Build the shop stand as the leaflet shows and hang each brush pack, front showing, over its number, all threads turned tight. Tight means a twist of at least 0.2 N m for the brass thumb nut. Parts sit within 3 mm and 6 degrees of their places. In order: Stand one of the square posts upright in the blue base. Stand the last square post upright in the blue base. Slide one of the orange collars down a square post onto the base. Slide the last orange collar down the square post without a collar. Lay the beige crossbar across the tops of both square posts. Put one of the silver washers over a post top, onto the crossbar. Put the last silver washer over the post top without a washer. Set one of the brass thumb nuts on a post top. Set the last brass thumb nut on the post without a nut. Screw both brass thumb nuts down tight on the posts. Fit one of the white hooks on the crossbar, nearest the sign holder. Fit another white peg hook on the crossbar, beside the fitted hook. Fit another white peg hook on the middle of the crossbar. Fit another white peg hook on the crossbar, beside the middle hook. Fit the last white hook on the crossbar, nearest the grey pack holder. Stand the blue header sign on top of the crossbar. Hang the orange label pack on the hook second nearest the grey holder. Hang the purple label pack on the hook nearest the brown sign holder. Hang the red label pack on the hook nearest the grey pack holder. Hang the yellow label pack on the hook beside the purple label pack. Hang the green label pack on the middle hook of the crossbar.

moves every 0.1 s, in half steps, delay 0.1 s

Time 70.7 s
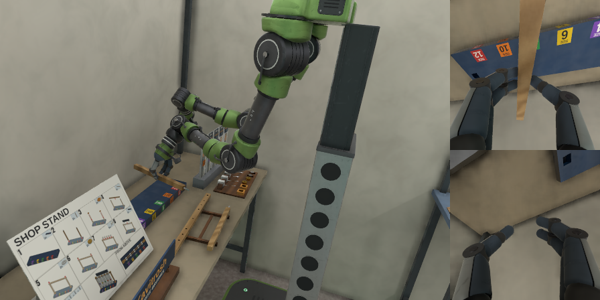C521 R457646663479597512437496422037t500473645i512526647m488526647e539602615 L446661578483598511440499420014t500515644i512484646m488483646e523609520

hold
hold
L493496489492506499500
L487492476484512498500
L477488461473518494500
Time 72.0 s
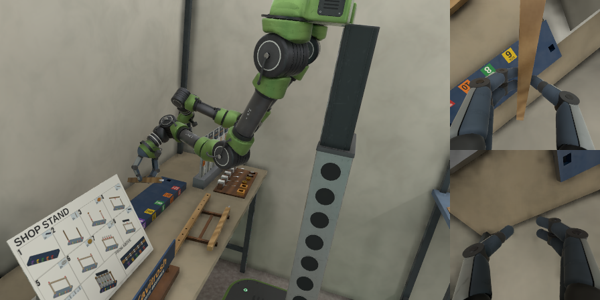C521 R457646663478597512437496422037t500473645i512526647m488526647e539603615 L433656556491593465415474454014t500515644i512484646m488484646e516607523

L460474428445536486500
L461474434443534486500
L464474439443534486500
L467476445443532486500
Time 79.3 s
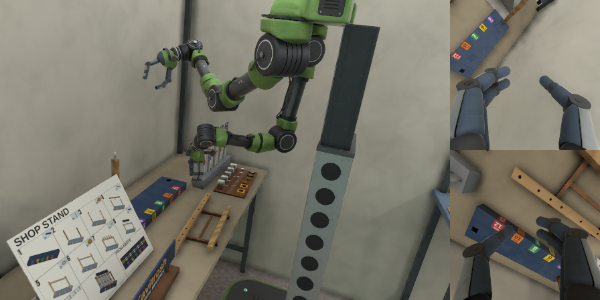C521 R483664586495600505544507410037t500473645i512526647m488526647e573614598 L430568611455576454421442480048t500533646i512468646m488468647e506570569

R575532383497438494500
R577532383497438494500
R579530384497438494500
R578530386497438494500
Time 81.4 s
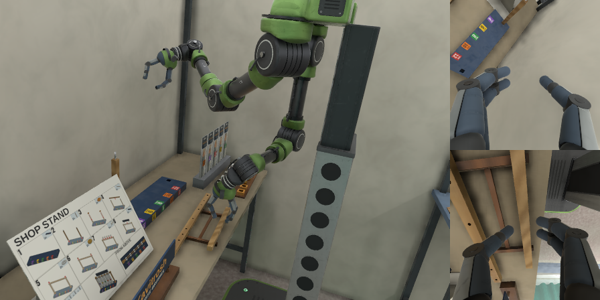C521 R514682541500600500597500476037t500473645i512526647m488526647e584614603 L430568611455576454421442480048t500533646i512468646m488468647e506570569

R498526500
R498536500500500498500
R500538498
R500536498
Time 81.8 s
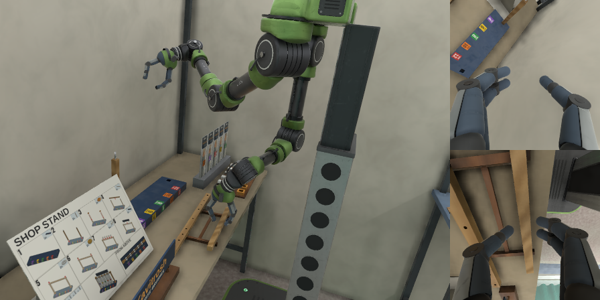C521 R514686541500600500597500476037t500473645i512526647m488526647e584614603 L430568611455576454421442480048t500533646i512468646m488468647e506570569

R502534498
R500522498
hold
hold
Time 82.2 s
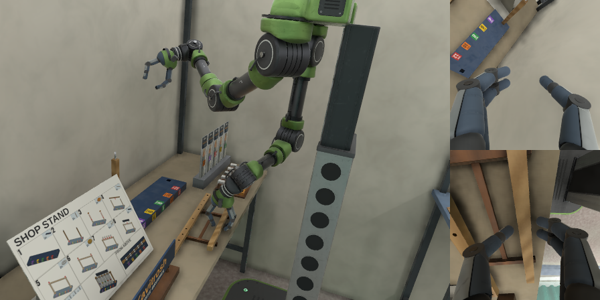C521 R514691541501600500597499476037t500473645i512526647m488526647e583614602 L430568611455576454421442480048t500533646i512468646m488468647e506570569

Rt500504500i500496500m500496500
Rt500512500i500488500m500488500
R502500500i500488500m500488500
Rt500503499i500497499m500497499
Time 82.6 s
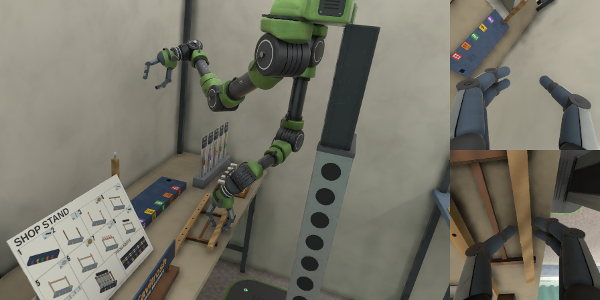C521 R514691541501600500597499476025t500479646i512521647m488521647e583614601 L430568611455576454421442480048t500533646i512468646m488468647e506570569

Rt500510496i500492497m500492497
Rt500517492i500487494m500487494
R500496498t500522490i500482493m500482493
R500480498
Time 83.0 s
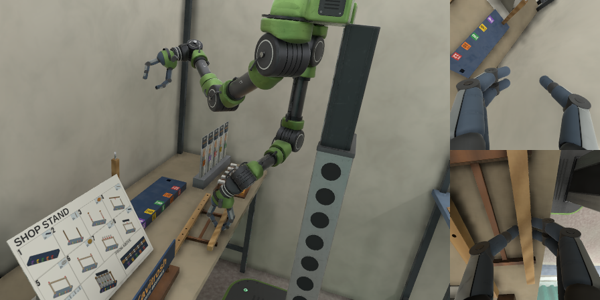C521 R514692541501600500597499476015t500484644i512516646m488516646e583614602 L430568611455576454421442480048t500533646i512468646m488468647e506570569

R500464498
R500454498
R502452498
R502466498t500519492
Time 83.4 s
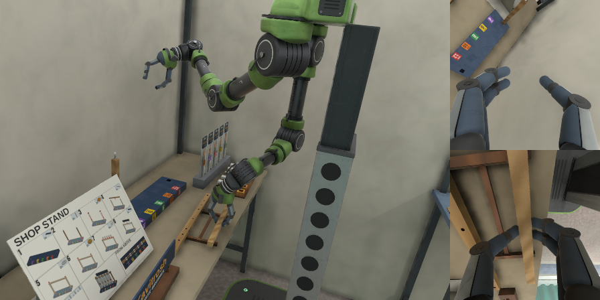C521 R514686541501600500597499476014t500485644i512516646m488516646e584614602 L430568611455576454421442480048t500533646i512468646m488468647e506570569

R502482498
hold
hold
R495494503494508497500
R488490511489514494500
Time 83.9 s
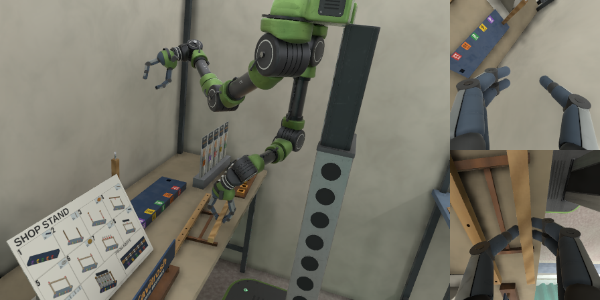C521 R514683541501600500597499476014t500485644i512516646m488516646e584614603 L430568611455576454421442480048t500533646i512468646m488468647e506570569

R479486519479526491500
R474484525472532486500
R468480530464540483500
R463476535460546482500
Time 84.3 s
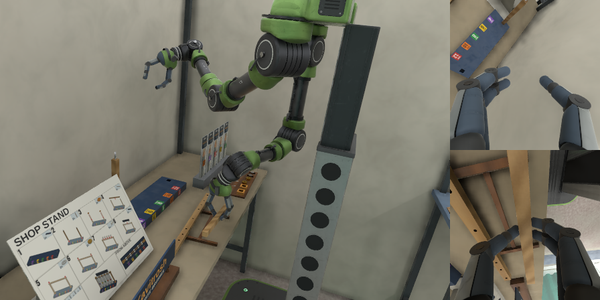C521 R511681543505599489593491465014t500485644i512516646m488516646e585614604 L430568611455576454421442480048t500533646i512468646m488468647e506570569

R463474537458550482500
R462476539458550482500
R462476539456550482500
R464476539456550482500
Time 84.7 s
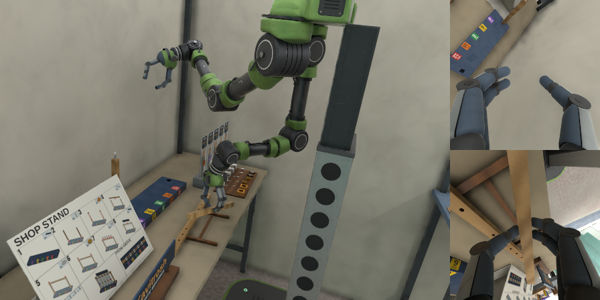C521 R504677549509592463578470445014t500485644i512516646m488516646e587614604 L430568611455576454421442480048t500533646i512468646m488468647e506570569

R464476539456550482500
R464476539456548484500
R464478541456548484500
R466478542456548484500
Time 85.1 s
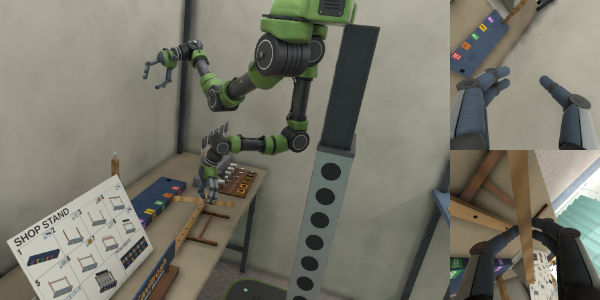C521 R498673556504578438556447436014t500485644i512516646m488516646e589614603 L430568611455576454421442480048t500533646i512468646m488468647e506570569

R466478542454548484500
R468478540454548484500
R468478542454548484500
R468478542454548484500
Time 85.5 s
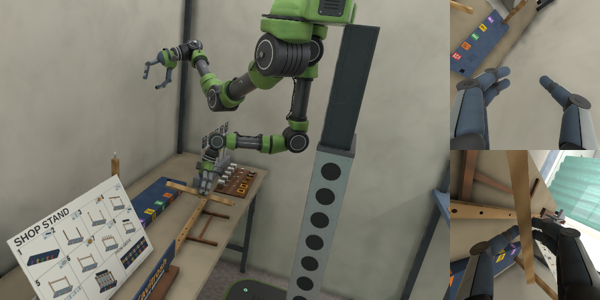C521 R492669563490559420531425442014t500485644i512516646m488516646e589614601 L430568611455576454421442480048t500533646i512468646m488468647e506570569

R468480542452548483500
R470478540452548483500
R470478542452548483500
R472478543452546485500
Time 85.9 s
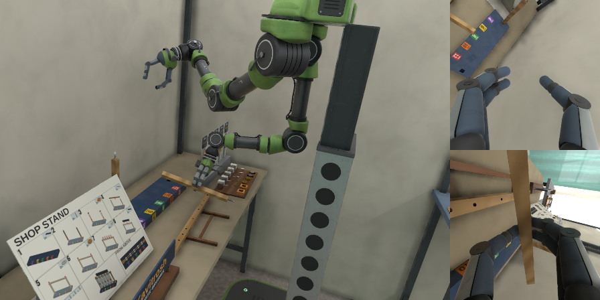C521 R485665570470536412508409460014t500485644i512516646m488516646e588614600 L430568611455576454421442480048t500533646i512468646m488468647e506570569

R472478543452546485500
R472478543450546485500
R472478543450546485500
R472478543449544487500
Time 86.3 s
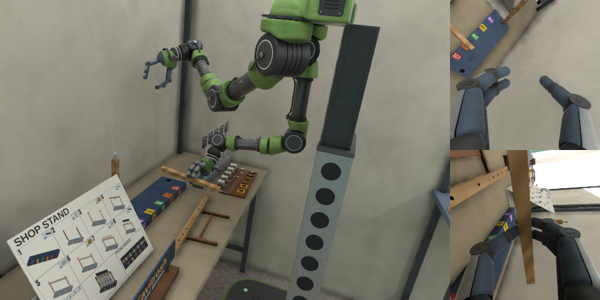C521 R480660578449514415492401488014t500485644i512516646m488516646e588614599 L430568611455576454421442480048t500533646i512468646m488468647e506570569

R472478543449544487500
R472478545449544487500
R472478545448544485500
R471480547448544485500
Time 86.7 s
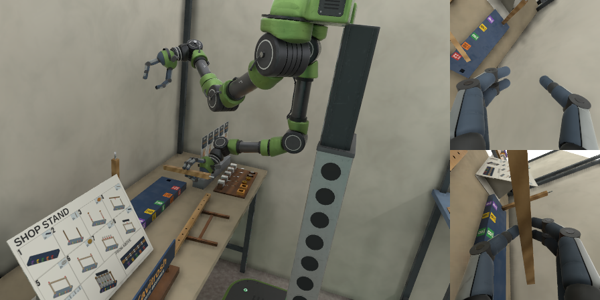C521 R474656586428496430485404522014t500485644i512516646m488516646e588614598 L430568611455576454421442480048t500533646i512468646m488468647e506570569

R471480548447542487500
R471480550447542487500
R471480550447542489500
R469480550445542488500
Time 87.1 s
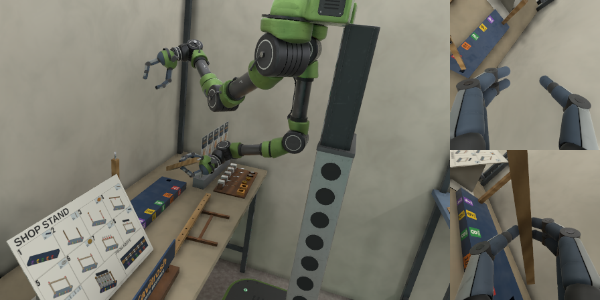C521 R469653595412484454487417554014t500485644i512516646m488516646e589614598 L430568611455576454421442480048t500533646i512468646m488468647e506570569

R469480550445540488500
R469478552445540488500
R471478552445538488500
R470480554443538490500
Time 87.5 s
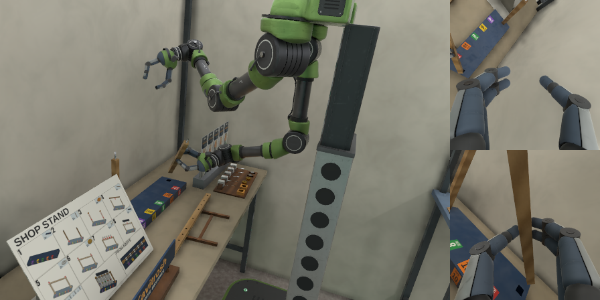C521 R463649605403481483498440580014t500485644i512516646m488516646e589614598 L430568611455576454421442480048t500533646i512468646m488468647e506570569

R470482554443538490500
R468482554443538490500
R471484550445536490500
R473486549449534491500
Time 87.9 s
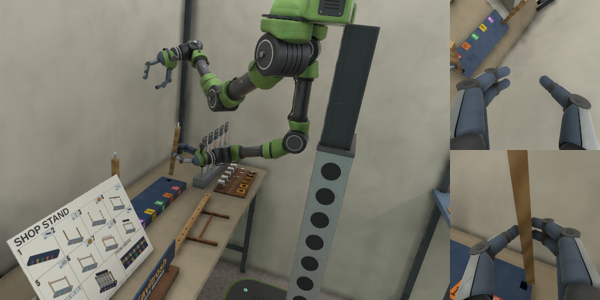C521 R457647615402487511515469594014t500485644i512516646m488516646e589614598 L430568611455576454421442480048t500533646i512468646m488468647e506570569

R478492541458528494500
R483500532466522495500
R489516521478516497500
R492528511486510498500
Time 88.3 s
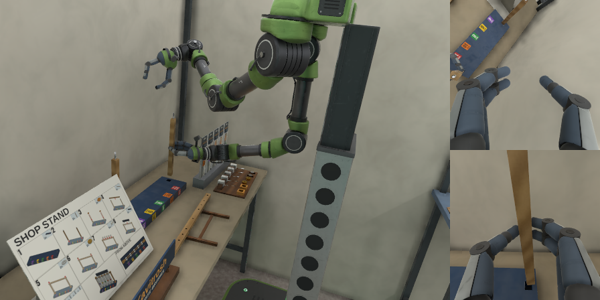C521 R453645624405497531531494595014t500485644i512516646m488516646e588614599 L430568611455576454421442480048t500533646i512468646m488468647e506570569

R497526504
hold
hold
R502498498500500500500
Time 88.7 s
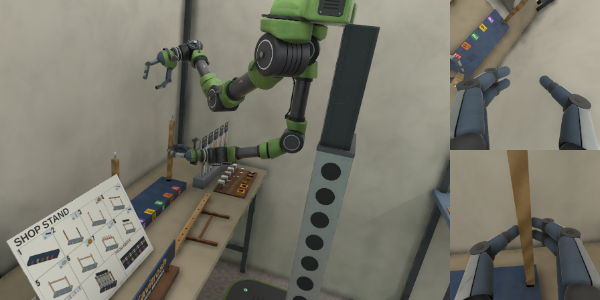C521 R452650626406500535535500594014t500485644i512516646m488516646e586614600 L430569611455576454421442480048t500533646i512468646m488468647e506570569

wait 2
R503504496
R503510494500502502500
R501512494
R499508496t500518492i500483493m500483493
